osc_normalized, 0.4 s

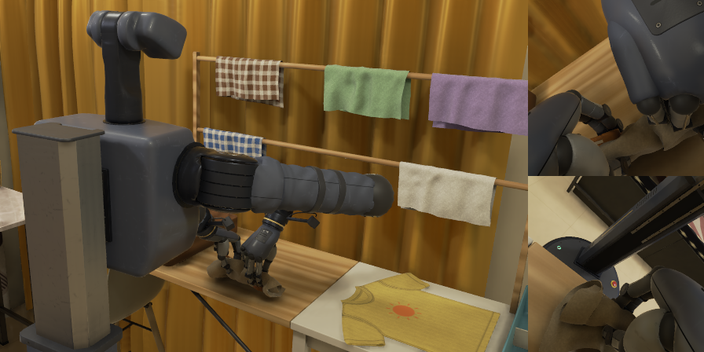R 374 -145 48, 7 11 -99, -99 13 -6, 3, tips 16 41 123, 23 57 125, 7 61 126, -10 43 56, -22 42 51. L 388 -50 49, 4 -13 -99, -99 13 -6, 11, tips 16 -37 123, 24 -63 125, 6 -64 125, -10 -43 56, -22 -42 51. Base. Camera -715 -689 680, 86 43 -28, 46 -89 4

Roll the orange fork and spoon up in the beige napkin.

[0.000, -0.027, -0.100, 0.006, 0.002, 0.024, 1.00, 0.000, 0.000, 0.000, 0.000, 0.000, 0.000, 0.000, 0.000, 0.000, 0.000, 0.000, 0.000, 0.000, 0.000, 0.000, -0.005, -0.021, -0.099, 0.013, 0.003, 0.021, 0.99, 0.000, 0.000, 0.000, 0.000, 0.000, 0.000, 0.000, 0.000, 0.000, 0.000, 0.000, 0.000, 0.000, 0.000, 0.000, 0.000, 0.000, 0.000]
